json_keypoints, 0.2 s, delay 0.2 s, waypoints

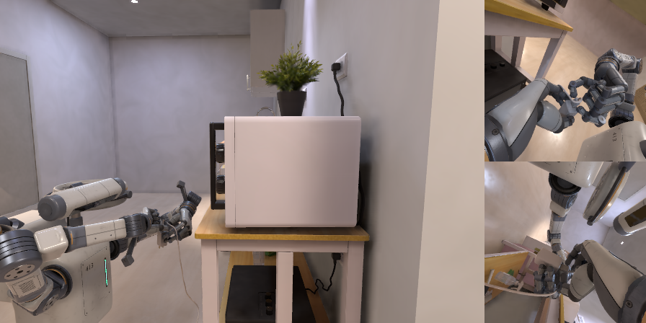R 303 99 720, 50 81 -30, -86 52 -1, 8, tips 17 30 106, 18 64 108, 7 43 74, -10 40 65, -22 40 58. L 301 93 687, -59 -69 -43, -78 62 7, 24, tips 14 -26 125, 24 -64 125, 7 -65 126, -10 -43 56, -22 -42 51. Camera 720 -820 1067, -15 98 -12, 99 15 0
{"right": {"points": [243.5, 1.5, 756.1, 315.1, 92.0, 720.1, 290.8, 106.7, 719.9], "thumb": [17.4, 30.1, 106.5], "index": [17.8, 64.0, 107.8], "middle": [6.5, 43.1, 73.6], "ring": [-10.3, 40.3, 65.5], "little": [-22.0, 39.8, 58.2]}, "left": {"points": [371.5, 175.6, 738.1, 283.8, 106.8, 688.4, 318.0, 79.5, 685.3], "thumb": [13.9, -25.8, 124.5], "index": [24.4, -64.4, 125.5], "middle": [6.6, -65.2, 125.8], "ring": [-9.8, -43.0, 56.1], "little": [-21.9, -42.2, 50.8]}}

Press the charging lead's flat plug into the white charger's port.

{"right": {"points": [247.5, 4.2, 773.0, 316.8, 94.4, 732.2, 292.4, 109.2, 733.4], "thumb": [17.7, 29.9, 106.0], "index": [17.1, 63.2, 107.8], "middle": [6.5, 43.3, 73.5], "ring": [-10.4, 40.2, 64.8], "little": [-21.8, 39.9, 58.3]}, "left": {"points": [371.2, 177.4, 737.6, 289.7, 103.4, 687.5, 313.4, 84.9, 685.4], "thumb": [18.3, -57.9, 113.3], "index": [21.5, -48.8, 119.9], "middle": [5.6, -49.1, 119.3], "ring": [-10.0, -42.9, 56.0], "little": [-21.5, -42.2, 50.7]}}
